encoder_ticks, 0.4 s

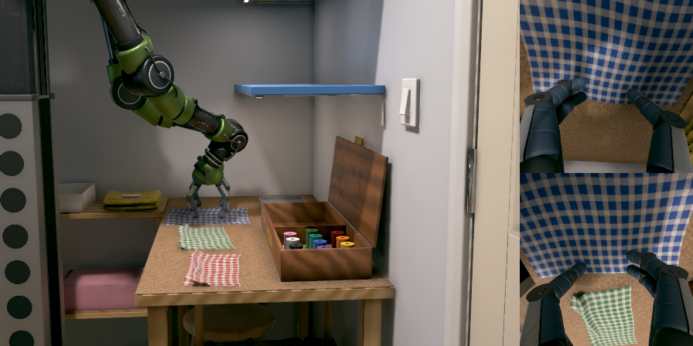R joints -43 24 41 27 -96 40, 367 113 29, 0 0 -100, 100 -2 0, 57, tips 0 -38 146, 12 36 147, -12 37 146. L joints 13 2 73 -9 -113 -15, 374 304 28, 0 0 -100, -100 2 0, 57, tips 0 38 146, 12 -36 147, -12 -36 147. Torso joints 792. Base. Camera 364 -1769 410, 8 99 -14, 100 -8 -1
1559,2325,2519,2350,956,2498,57,0,-38,146,12,36,147,-12,37,146,2193,2071,2873,1941,761,1881,57,0,38,146,12,-36,147,-12,-36,147,792,0,0,2048

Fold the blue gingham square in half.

1558,2338,2479,2350,982,2486,58,0,-38,145,12,37,147,-12,37,146,2195,2078,2848,1941,780,1883,57,0,38,146,12,-37,147,-12,-37,147,792,0,0,2048
